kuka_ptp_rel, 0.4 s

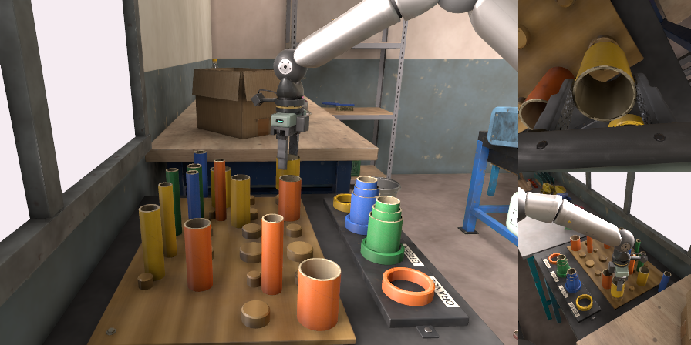R joints 12 42 -11 79 9 59 4, 615 -202 111, 0 0 -100, -48 -88 0, 57. Torso joints 469. Base. Camera 723 696 363, -4 -95 -30, -100 4 0

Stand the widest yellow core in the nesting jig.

PTP_REL {A1 0.65, A2 -11.46, A3 2.31, A4 18.33, A5 -3.01, A6 -7.19, A7 -11.51}
GRIP(55.2)
